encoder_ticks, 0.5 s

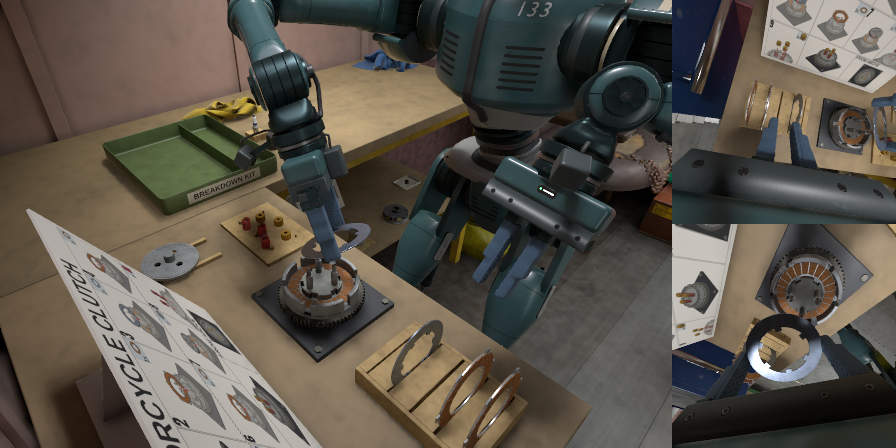R joints 99 21 -103 88 -67 61 -76, 474 24 157, -5 40 -92, -69 -68 -25, 96. L joints 98 71 -95 134 -111 71 -111, 426 234 188, 50 -11 -86, 0 -99 12, 18. Torso joints 395. Base. Camera 784 379 515, -54 -61 -58, -74 67 -1
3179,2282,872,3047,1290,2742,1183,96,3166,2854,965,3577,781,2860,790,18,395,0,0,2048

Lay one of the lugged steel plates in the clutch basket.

3204,2166,761,3011,1177,2852,1137,88,3121,2855,907,3578,666,2867,789,18,395,0,0,2048
